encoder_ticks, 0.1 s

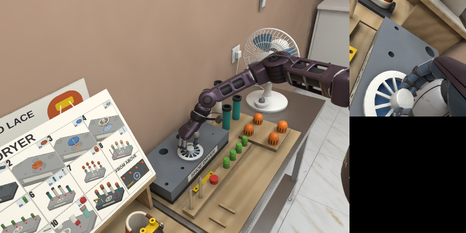R joints 82 51 -108 74 119 -35 -43, 562 -232 98, -2 1 -100, 65 76 -1, 22, tips 12 22 104, 21 57 105, 6 57 105, -8 33 49, -18 33 45. Torso joints 714. Base. Camera 323 513 794, 30 -77 -57, -95 -31 -8
2979,2624,820,2892,3404,1650,1554,22,12,22,104,21,57,105,6,57,105,-8,33,49,-18,33,45,714,0,0,2048

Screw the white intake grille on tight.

3074,2623,665,2972,3288,1782,1843,7,15,44,96,19,47,102,5,47,101,-8,34,47,-18,34,44,712,0,0,2048
